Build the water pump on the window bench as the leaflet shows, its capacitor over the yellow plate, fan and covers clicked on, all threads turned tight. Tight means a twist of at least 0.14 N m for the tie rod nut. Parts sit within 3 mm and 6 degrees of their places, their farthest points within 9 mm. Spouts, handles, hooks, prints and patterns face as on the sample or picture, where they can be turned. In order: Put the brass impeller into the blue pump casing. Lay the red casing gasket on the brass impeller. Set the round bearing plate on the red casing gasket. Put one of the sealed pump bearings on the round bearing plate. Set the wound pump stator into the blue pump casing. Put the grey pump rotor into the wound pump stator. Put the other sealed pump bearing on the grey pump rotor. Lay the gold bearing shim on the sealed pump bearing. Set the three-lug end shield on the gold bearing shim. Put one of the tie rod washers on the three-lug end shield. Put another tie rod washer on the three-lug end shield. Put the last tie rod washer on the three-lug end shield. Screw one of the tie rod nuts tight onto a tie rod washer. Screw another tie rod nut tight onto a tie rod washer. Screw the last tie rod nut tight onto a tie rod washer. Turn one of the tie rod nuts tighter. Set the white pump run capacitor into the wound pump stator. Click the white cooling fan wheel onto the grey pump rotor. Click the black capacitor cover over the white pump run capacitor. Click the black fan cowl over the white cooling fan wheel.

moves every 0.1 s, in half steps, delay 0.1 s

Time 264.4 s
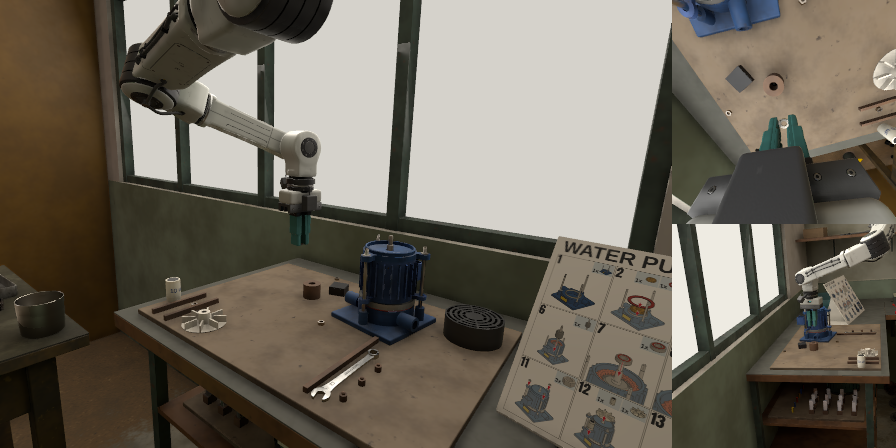C511 R486556476500600501425501434013e418469440

R600458471500508500500
R602460473500508500500
R603462472499508498500e573486553
R603466472499508498500e579486551
R593478474500508500500e575498542
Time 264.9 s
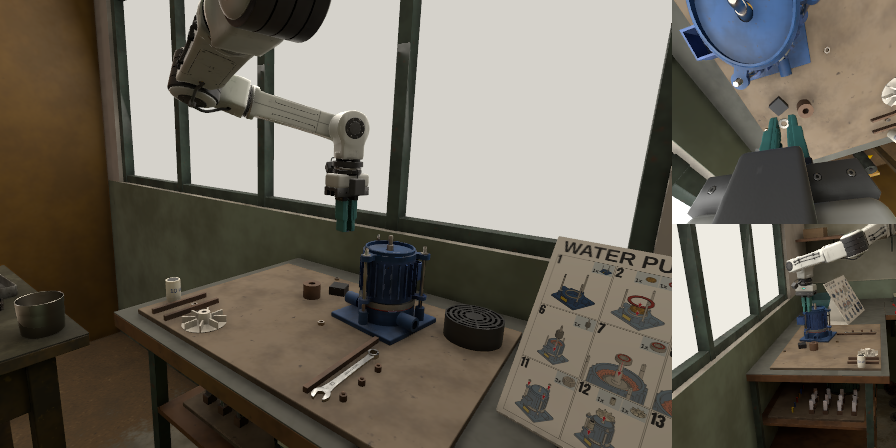C511 R513545468500600500420501440013e436466454

R578492478500508500500
R547502486500508500500
R521508495
hold
R502502499
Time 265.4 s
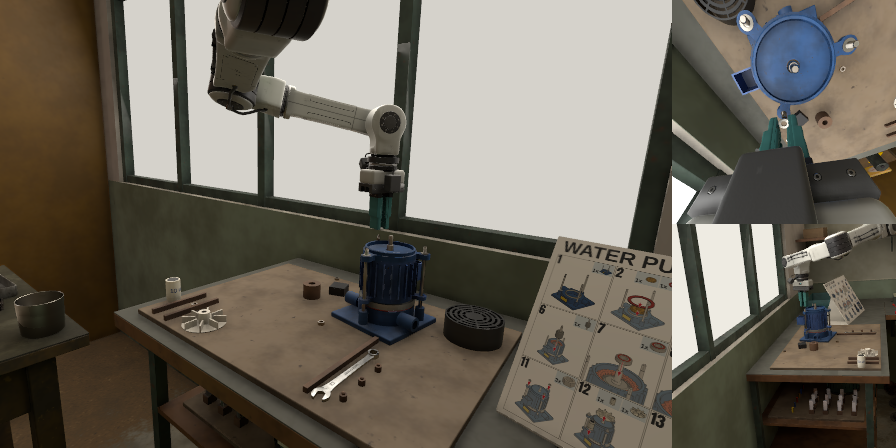C511 R527544464500600500417500445013e447468458

hold
hold
hold
R498512501
R497522502
R497520502
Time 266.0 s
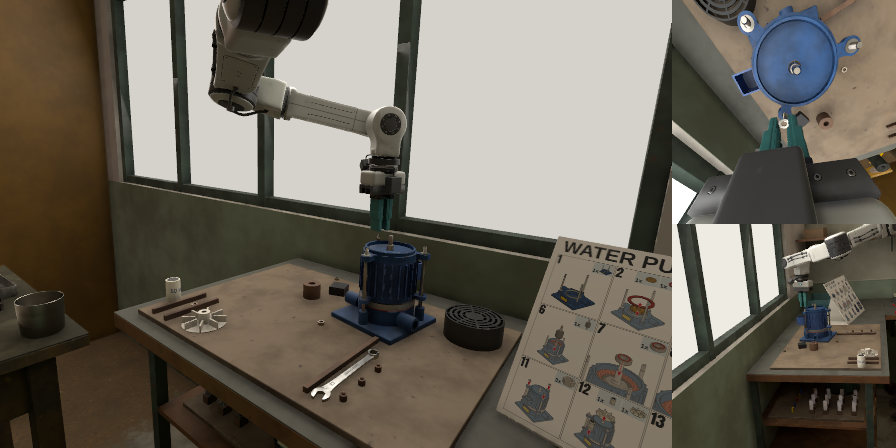C511 R527546464500600500417500445013e447470458

R497512500
hold
hold
R498504501500502500500
R498502501
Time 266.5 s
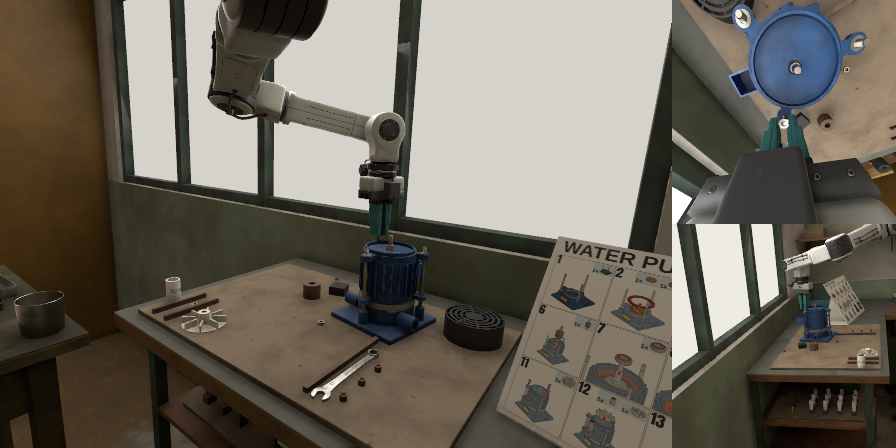C511 R527547464501600500416501445013e446470458

R498504501500500500500
R498506501
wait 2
R499504498
R500502497
R500504497
R500506497
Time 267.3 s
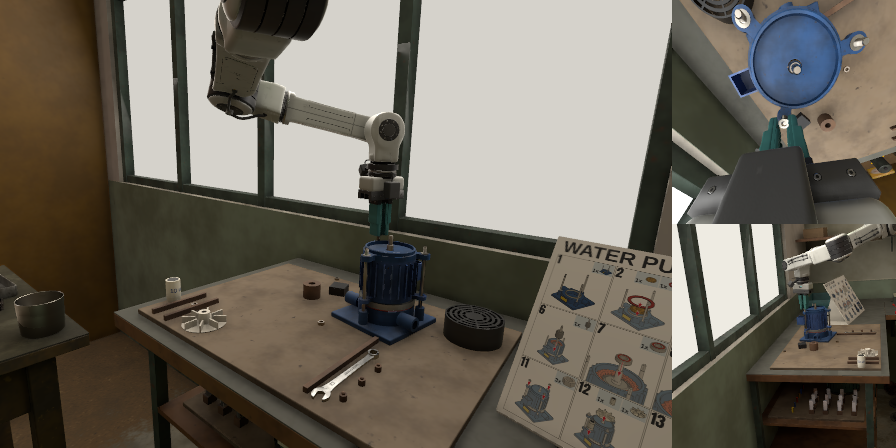C511 R527547464501600501416501445013e446470458

hold
hold
R500504500
R501502502
R501504502
R500506500
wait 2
R497504500
R496502498
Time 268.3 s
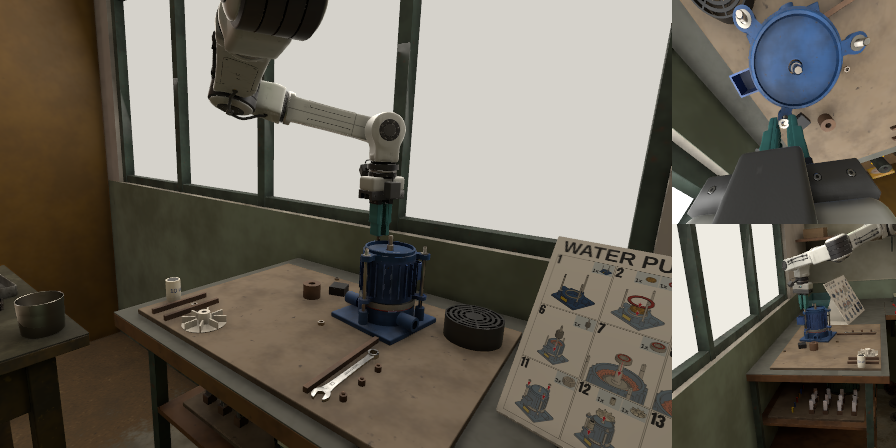C511 R527547464501600500416501445013e446470458

R496504498
R496506498
hold
hold
R500500500
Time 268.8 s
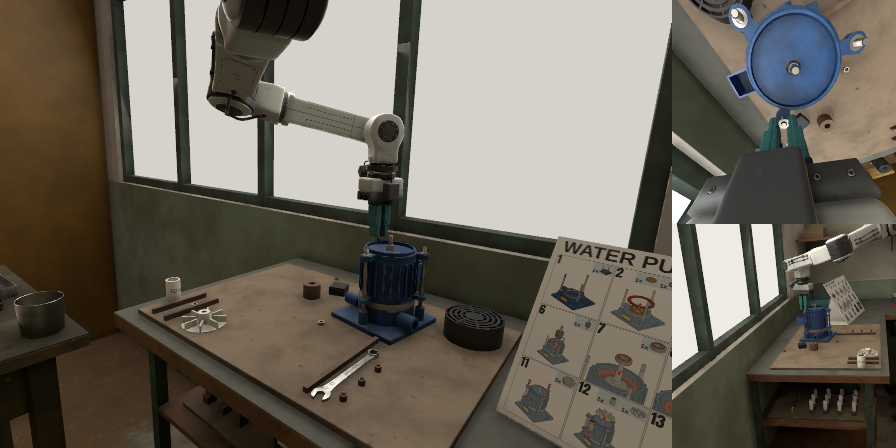C511 R526548464501600500416501445013e446471457

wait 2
R500508500
R500516500
R500516500
R502510499
R502504499
